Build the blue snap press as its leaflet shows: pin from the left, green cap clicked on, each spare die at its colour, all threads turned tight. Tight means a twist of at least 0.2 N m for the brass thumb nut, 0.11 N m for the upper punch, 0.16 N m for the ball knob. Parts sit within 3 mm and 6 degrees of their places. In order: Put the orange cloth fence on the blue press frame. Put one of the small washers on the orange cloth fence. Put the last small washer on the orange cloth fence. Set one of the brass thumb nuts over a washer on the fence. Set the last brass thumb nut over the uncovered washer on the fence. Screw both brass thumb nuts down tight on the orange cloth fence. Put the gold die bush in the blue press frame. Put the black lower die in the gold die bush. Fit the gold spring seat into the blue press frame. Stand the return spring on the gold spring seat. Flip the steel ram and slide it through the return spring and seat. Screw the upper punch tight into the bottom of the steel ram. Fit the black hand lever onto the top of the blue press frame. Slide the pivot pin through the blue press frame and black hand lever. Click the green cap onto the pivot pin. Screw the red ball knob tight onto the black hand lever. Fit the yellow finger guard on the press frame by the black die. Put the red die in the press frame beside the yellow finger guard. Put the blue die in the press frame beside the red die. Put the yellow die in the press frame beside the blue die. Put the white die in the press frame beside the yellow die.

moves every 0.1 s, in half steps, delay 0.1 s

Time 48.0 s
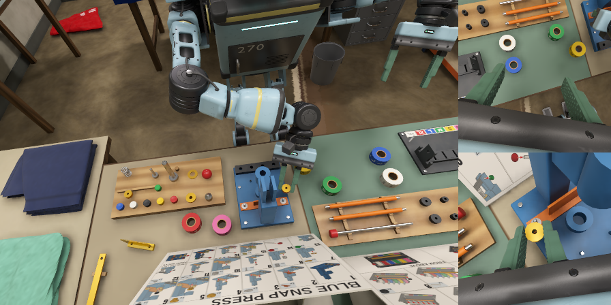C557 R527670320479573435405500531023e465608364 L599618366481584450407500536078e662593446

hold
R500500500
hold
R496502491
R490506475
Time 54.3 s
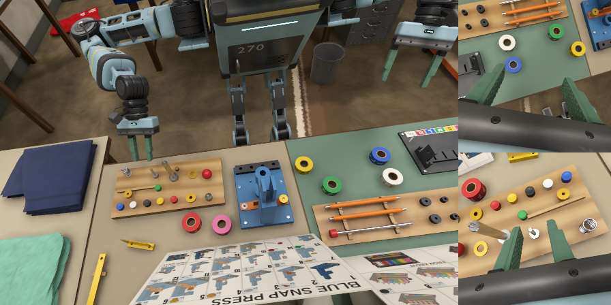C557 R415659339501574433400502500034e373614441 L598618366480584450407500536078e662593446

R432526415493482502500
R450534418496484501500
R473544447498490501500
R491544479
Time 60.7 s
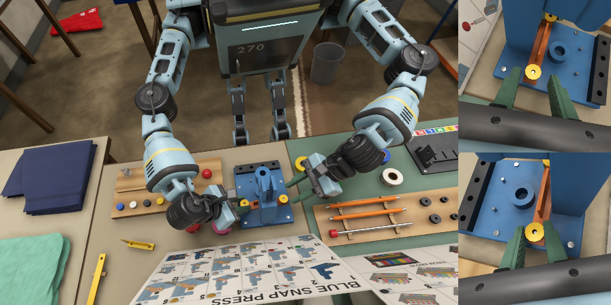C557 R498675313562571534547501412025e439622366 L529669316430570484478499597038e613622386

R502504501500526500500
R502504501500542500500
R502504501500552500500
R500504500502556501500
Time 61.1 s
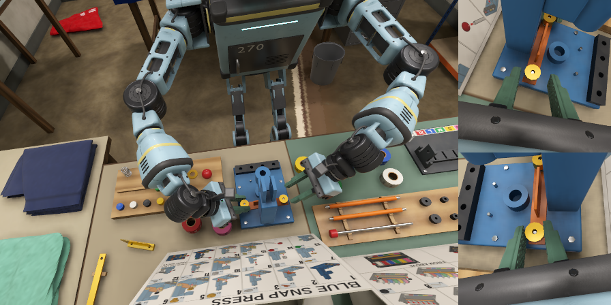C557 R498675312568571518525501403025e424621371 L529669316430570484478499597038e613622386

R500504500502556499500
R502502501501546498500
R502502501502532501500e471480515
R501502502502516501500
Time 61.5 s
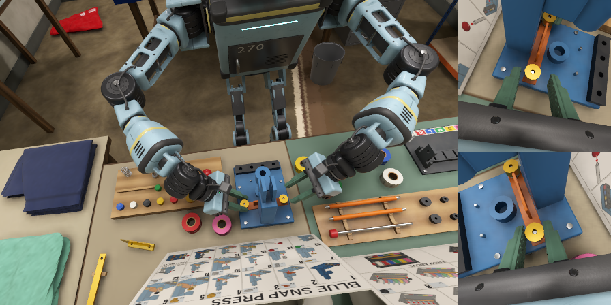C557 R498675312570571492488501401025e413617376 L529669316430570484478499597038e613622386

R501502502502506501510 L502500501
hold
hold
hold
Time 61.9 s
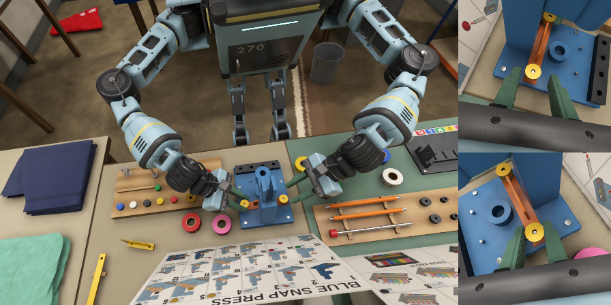C557 R498675312569571488482501402025e412617376 L529669316430570484478499597038e613622386

hold
hold
hold
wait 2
R490502499500482500500 L501518498500500500496
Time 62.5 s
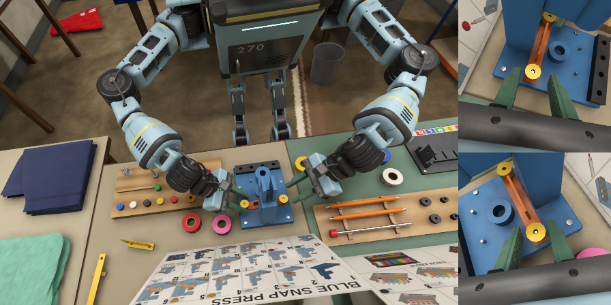C557 R498675312569571489483502402035e412617376 L529669316430570484478499597038e613622386

R480504499498464499500 L501534498498498499491
R476504498499460498500 L501540498
R480502497499464498494 L500532500
R489502495500478500500 L499520504
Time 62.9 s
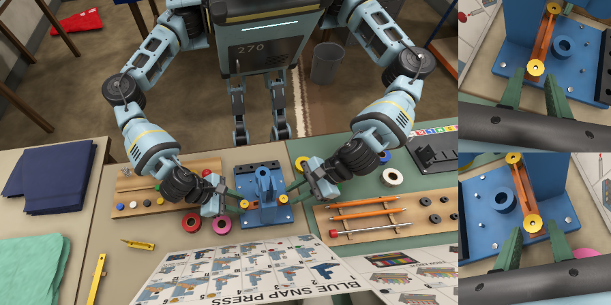C557 R494676312571570505507501400035e418621374 L529675316431570483477500597029e612626386

R502502492 L494508509
R522500496 L477500502
R543500503500500500500 L458498493
R555500504 L445498489
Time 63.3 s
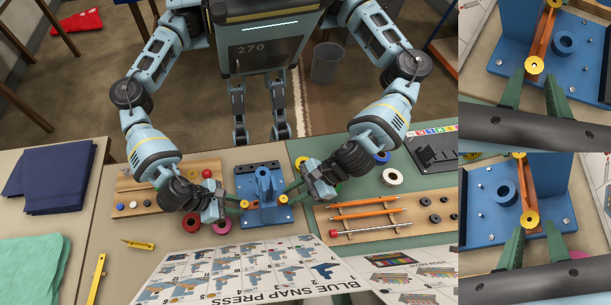C557 R496676311570570510513501401029e422622372 L526677316431570483476501597029e609626385

R553500504 L446500492
R533498509 L466500487
R508498517e486490505 L492500485
R478500513 L523500492
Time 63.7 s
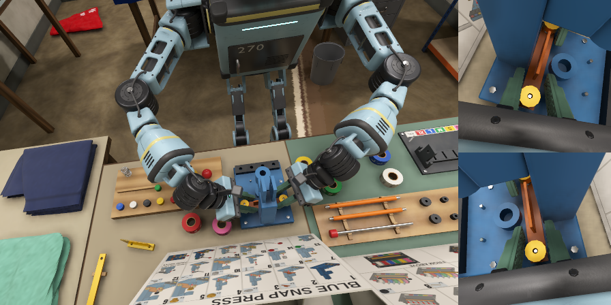C557 R505676313570570510513501401029e423621371 L518677313431570483477500597029e602627383

R456500501 L542500505
R441506494 L558502507e548492513
R442508499 L556500507e548490515
R465506493 L536500512e536494512
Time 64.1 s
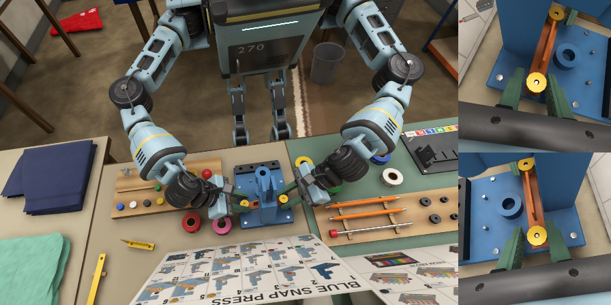C557 R496676313571570509513500401030e418621373 L526677315430570484477500597030e610626385

R495502488 L508500515e519498507
R523500490 L478500506
R542500499 L458500495
R553500504 L446500492
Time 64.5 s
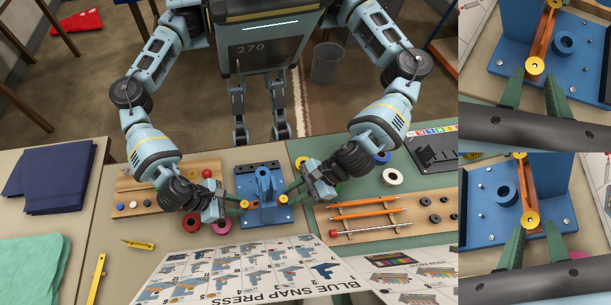C557 R497676311570570510513501401029e422621372 L526677316431570483476500597029e609626385

R551498503 L447500490
R532498511 L467500485
R508498517 L492500485
R478500511 L525500492
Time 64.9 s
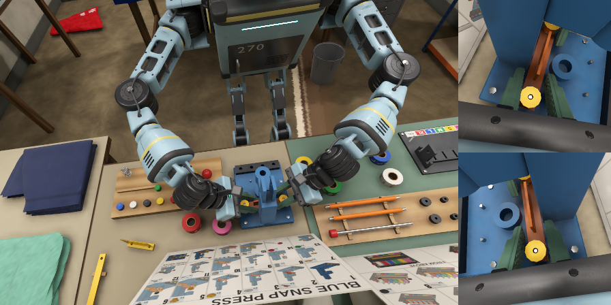C557 R505676313570570510513501401029e423621371 L518677313431570483477500597029e601626383

R457500499 L544500506
R441504496 L560502508
R444506499 L556502507
R467506493 L534500511
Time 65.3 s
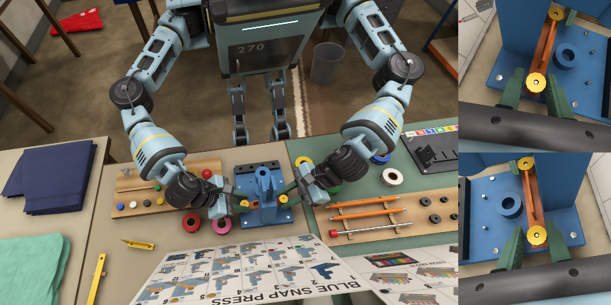C557 R496676313571570509512500401030e418621373 L526677315430570484477500597030e610627386

R495504488 L511500513
R523500490 L479500509
R542500499 L458500495
R551500503e524494488 L445500489
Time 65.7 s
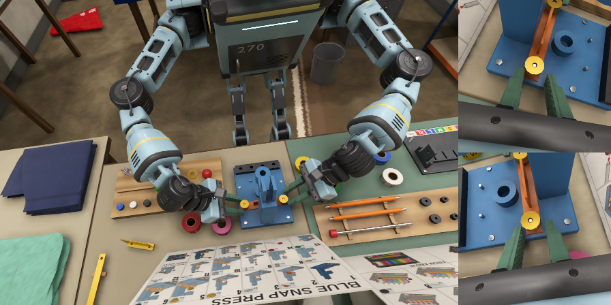C557 R497676311570570510513501401029e422622372 L526677316431570483476501597029e609626385

R551500503e522494489 L446500492
R532498511e505496497 L468500487
R508498515e486496507 L492500483
R478500511 L523500492
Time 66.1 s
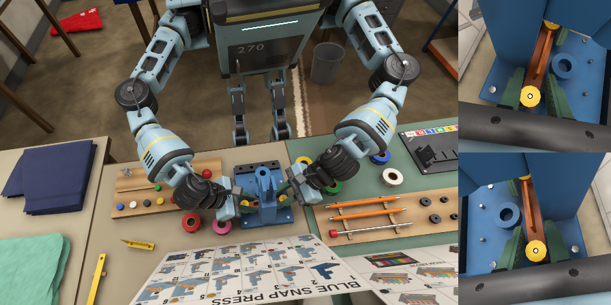C557 R505676313570570510513501401029e423620371 L518677313431570483477500597029e601626383

R456502501 L542502507
R441504496 L560502508
R444506499 L556500507
R467506493 L534500511
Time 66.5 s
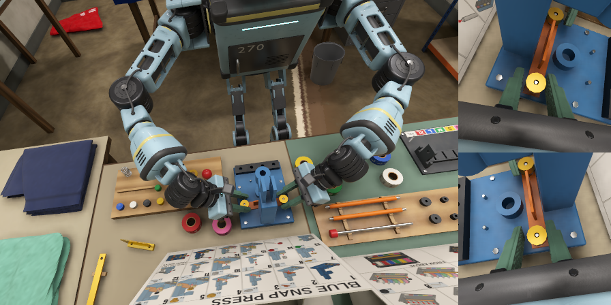C557 R496676313571570509512500401030e418621373 L526677315430570484477500597030e610627386

R493502488 L511500513
R523500490 L479500509
R542500499 L458500495
R553500504 L444498491
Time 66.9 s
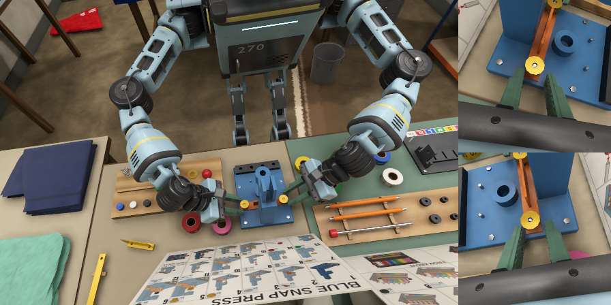C557 R497676311570570510513501401029e422621372 L526677316431570483476500597029e609627385

R553500504 L447500490
R533498509 L467500485
R506498516 L492500483
R478500513 L525500492
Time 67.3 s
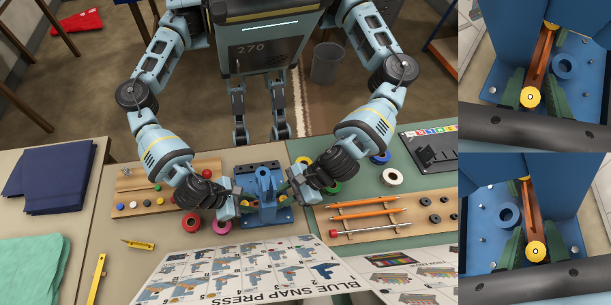C557 R505676313570570510513501401029e423621371 L518677313431570483477500597029e601627383

R457500499 L542500507
R442504491e479496509 L558502514e552492514
R444506491e484496506 L554502515
R465504493 L535500509
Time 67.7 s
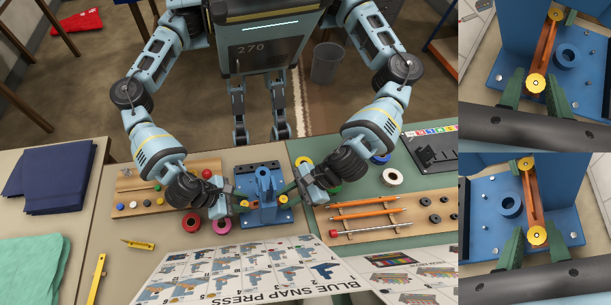C557 R497676312571570509513500401029e419621373 L526677315430570483477500597029e610626386

hold
L501498502
hold
hold
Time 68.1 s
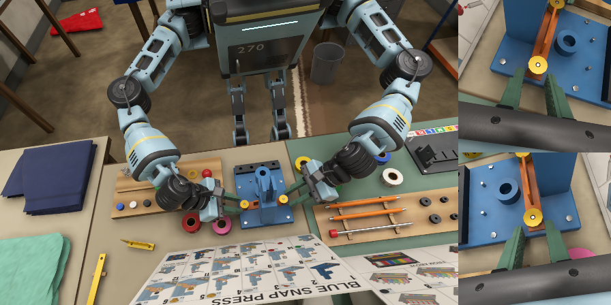C557 R493676312571570510513501401029e419621373 L529677316431570483477500597029e612626386

R500500494 L499500504
R503502490 L494502507
R522502496 L477502502
R543500503 L458500495
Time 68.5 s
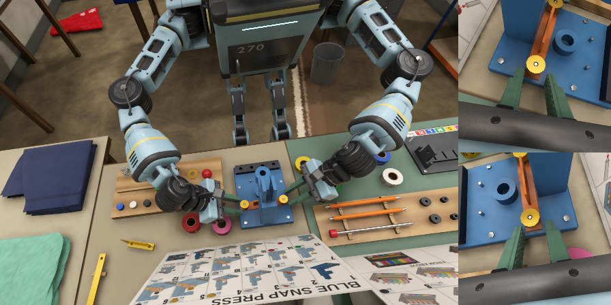C557 R494677311570570510513501401029e421621372 L528677317431570483477500597029e611626386

R555498503 L446498492
R553498502 L447500490
R533496509 L466500487
R508498515 L494500484
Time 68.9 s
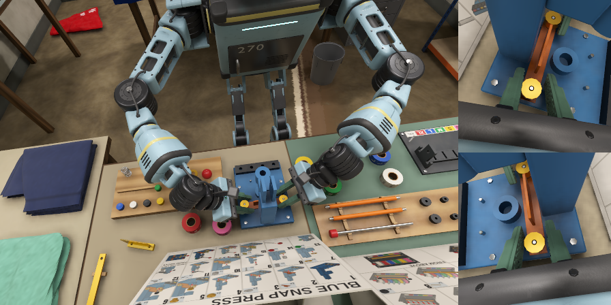C557 R504677312570570510513501401029e424621370 L518677314431570483477500597029e602626383

R478500511 L525500492
R458500501 L540500505
R453502498 L548502507
R461504500 L542502505
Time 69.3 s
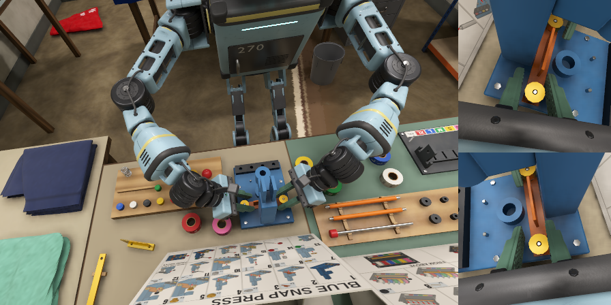C557 R499676313571570509513500401030e420621373 L523677314430570484477500597030e607627384

R479504494 L525500509
R495502488 L507500514
R515500490 L485500508
R526500497 L475500500501500498500
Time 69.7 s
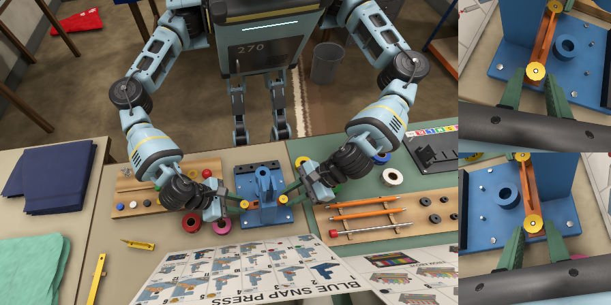C557 R496676311570570510513501401029e421622372 L526677316431570483477501597029e610627386

R534500499 L466500497
R533500501 L464500496
R521498508e501492498 L478500490
R504498516e486490505 L493500486
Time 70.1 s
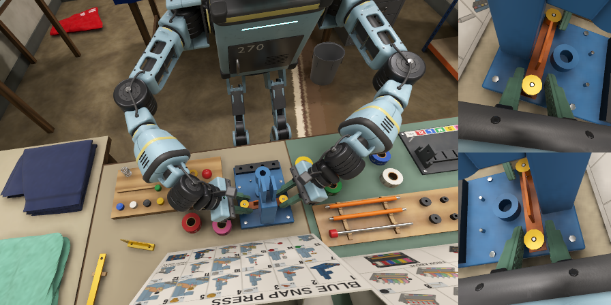C557 R502677312570570510513501401029e423621371 L521677314431571483476501597029e604626384

R484500512 L515500490
R472502503 L527500499
R466504503 L537500500
R466504501 L536500504
